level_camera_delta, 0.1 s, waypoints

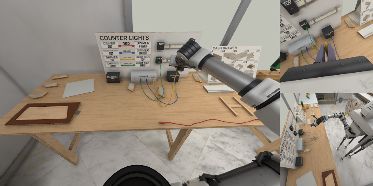R 222 265 547, 20 61 77, 97 1 -26, 11. Base. Head -4 41. Camera 512, 0 66 76, 100 0 0

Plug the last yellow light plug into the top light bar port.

R450467609501475500490 B500500500 E501500
